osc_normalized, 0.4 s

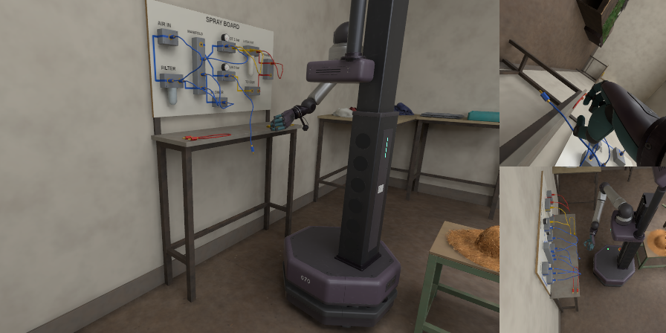R 366 131 812, 75 59 -28, -65 72 -24, 13, tips 17 27 106, 18 67 107, 6 43 74, -10 40 66, -21 39 60. Base. Camera -649 1198 996, 71 -66 -25, -68 -74 2

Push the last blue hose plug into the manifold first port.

[0.235, 0.143, -0.346, -0.014, 0.407, -0.169, 0.73, 0.000, 0.000, 0.000, 0.000, 0.000, 0.000, 0.000, 0.000, 0.000, 0.000, 0.000, 0.000, 0.000, 0.000, 0.000, 0.000, 0.000, 0.000]
